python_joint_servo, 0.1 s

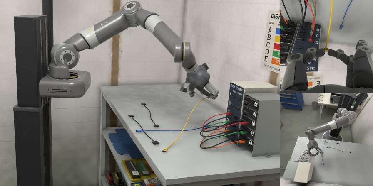R joints -23 56 -67 97 73 88 140, 748 -106 201, 55 35 -75, -51 86 3, 7, tips 0 -17 158, 30 104 173, 0 14 160, -30 95 176. Torso joints 773. Base. Camera 432 -1663 613, 0 97 -26, 100 2 5
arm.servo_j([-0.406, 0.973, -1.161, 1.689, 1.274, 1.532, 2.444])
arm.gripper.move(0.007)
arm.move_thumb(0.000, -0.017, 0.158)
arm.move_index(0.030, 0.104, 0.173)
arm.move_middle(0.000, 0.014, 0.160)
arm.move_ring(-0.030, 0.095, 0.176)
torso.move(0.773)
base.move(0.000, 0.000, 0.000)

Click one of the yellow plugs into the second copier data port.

arm.servo_j([-0.399, 1.028, -1.193, 1.655, 1.373, 1.455, 2.571])
arm.gripper.move(0.000)
arm.move_thumb(0.000, -0.008, 0.153)
arm.move_index(0.030, 0.108, 0.170)
arm.move_middle(0.000, -0.001, 0.152)
base.move(0.000, 0.000, 0.001)
